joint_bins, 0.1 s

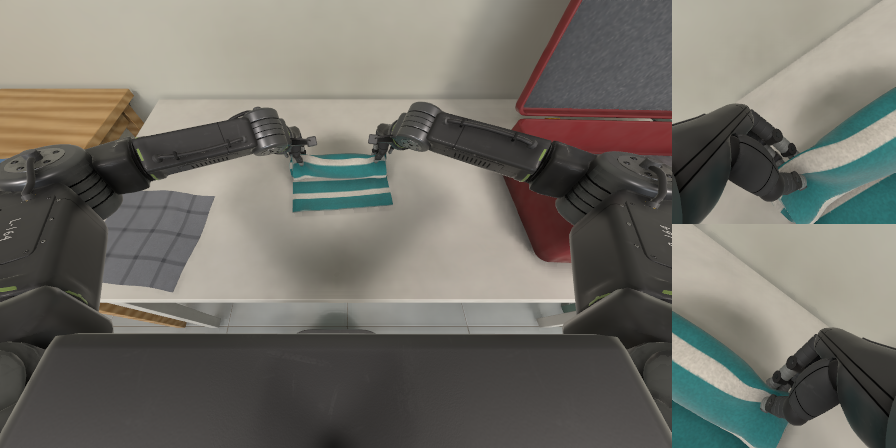R joints 74 40 -86 97 44 -56 69, 604 -109 825, 6 18 -98, 100 5 7, 6, tips 15 19 105, 20 36 103, 5 39 106, -11 39 102, -24 40 91. L joints 76 38 -89 100 39 -63 80, 594 96 825, 8 -16 -98, -100 -6 -7, 8, tips 14 -18 105, 21 -39 104, 2 -39 106, -11 -39 102, -23 -40 92. Torso joints 631. Base. Head 0 60. Camera 121 0 1284, 50 0 -87, 0 -100 0

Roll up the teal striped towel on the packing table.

121 133 129 139 108 128 140 0 128 128 128 128 128 128 128 128 128 128 128 128 128 128 128 123 132 127 139 108 125 138 0 128 128 128 128 128 128 128 128 128 128 128 128 128 128 128 128 128 128 128 128 128
